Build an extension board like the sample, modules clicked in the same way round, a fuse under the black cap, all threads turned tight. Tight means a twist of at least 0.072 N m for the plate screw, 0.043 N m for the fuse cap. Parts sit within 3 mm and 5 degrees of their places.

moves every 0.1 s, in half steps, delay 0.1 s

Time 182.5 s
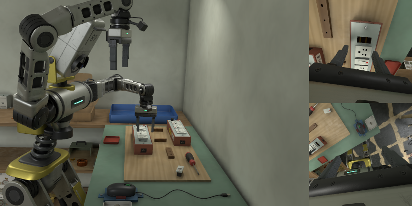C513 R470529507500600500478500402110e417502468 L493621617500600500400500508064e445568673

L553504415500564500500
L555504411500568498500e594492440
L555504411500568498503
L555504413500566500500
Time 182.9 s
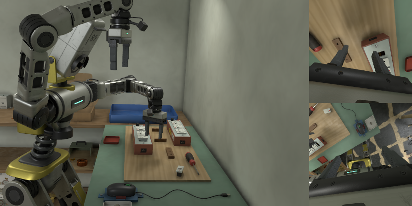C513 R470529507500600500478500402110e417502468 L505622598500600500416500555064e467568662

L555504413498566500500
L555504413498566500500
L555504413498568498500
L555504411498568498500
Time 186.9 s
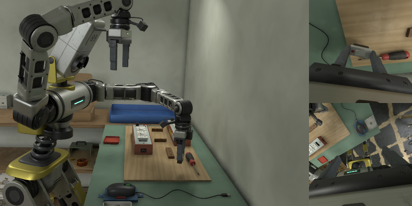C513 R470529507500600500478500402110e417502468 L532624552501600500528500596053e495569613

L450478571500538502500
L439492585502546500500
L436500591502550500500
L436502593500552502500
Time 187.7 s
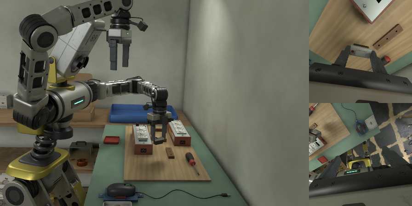C513 R470529507500600500478500402110e417502467 L507620589501600500583500555053e478567652

L436502593500550502500
L438502589500548500500
L450506573502540500500
L465514552502530502500
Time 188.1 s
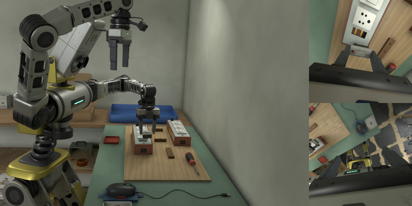C513 R470529507500600500478500402110e417502467 L494620609501600500598499521053e457568668

L482526527500516502500
L492532511500506500500
L498522502
L500508500
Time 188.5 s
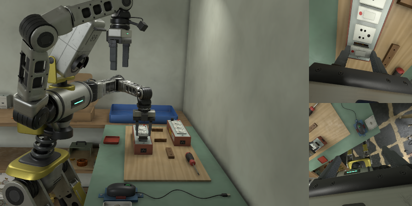C513 R470529507500600500478500402110e417502467 L490626614500600500599500511053e448569672

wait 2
L502502500
L502504500500498500500
L500506500
L500506500
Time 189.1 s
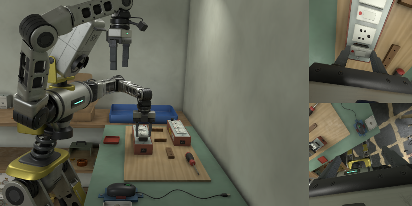C513 R470529507500600500478500402110e417502468 L490626614500600500599500511053e448569672

L500506500
L500506500
hold
hold
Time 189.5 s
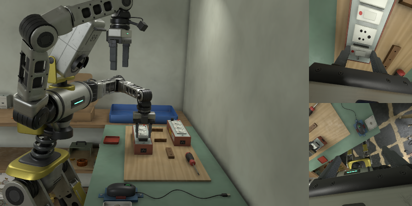C513 R470529507500600500478500402110e417502468 L490628614500600500599500512053e448569672

hold
L500510498
L500522498
L500528498
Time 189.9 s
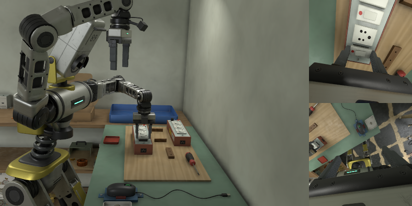C513 R470529507500600500478500402110e417502468 L490629614500600500599500512053e448570672

L500532498
L500534498
L500536500
L500536500
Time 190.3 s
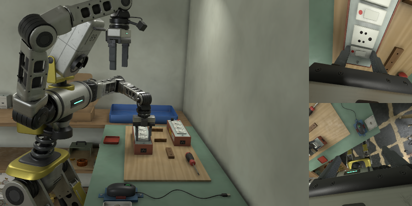C513 R470529507500600500478500402110e417502467 L490632614501600500599499512053e448570672

L500538500
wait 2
L500526500
L500514498
L500504498
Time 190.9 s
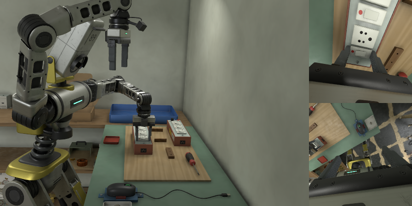C513 R470529506500600500478500402110e417502467 L490632614501600500599499512053e448570672

L500496498
L500494498
hold
hold
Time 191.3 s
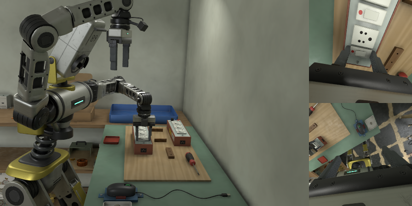C513 R470529507500600500478500402110e417502468 L490632614500600500599500512053e448570672

L500496500
hold
L500502500
L500506500500500500511
hold
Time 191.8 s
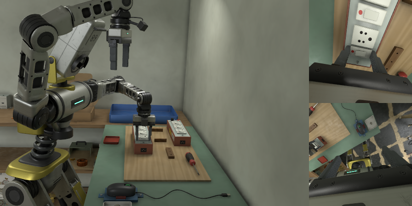C513 R470529507500600500478500402110e417502468 L490632614500600500599500512053e448570672

hold
hold
hold
hold
L500476500
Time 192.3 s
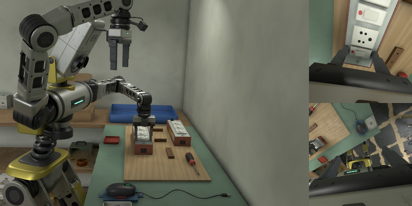C513 R470529507500600500478500402110e417502468 L490632614500600500599500512064e448570672

L504446501500500500527
L524414503
L542398505502500500532
L544414503e534482485
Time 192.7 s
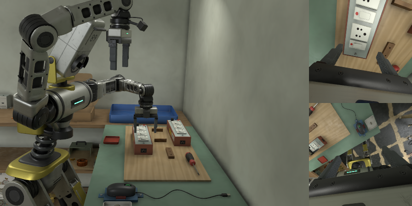C513 R470529507500600500478500402110e417502468 L494618615501600500599499512105e449569672

L538442504e528482485
L522472503
L508492502
hold
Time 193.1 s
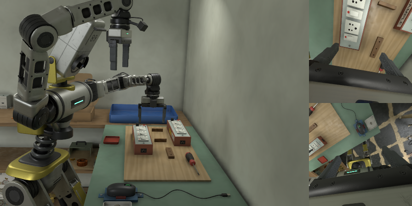C513 R470529507500600500478500402110e417502468 L500607615500600500599500512110e455566669

hold
hold
hold
hold
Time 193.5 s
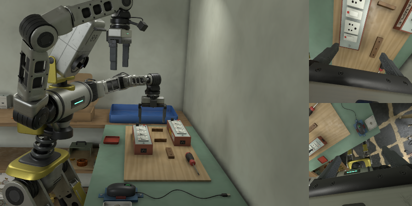C513 R470529507500600500478500402110e417502468 L500607615500600500599500512110e455566669

hold
hold
hold
hold
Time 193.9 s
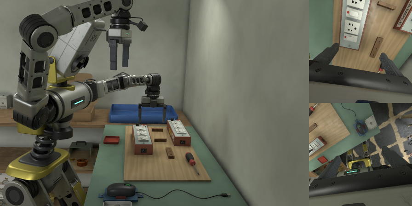C513 R470529507500600500478500402110e417502468 L500607615500600500599500512110e455566669

done
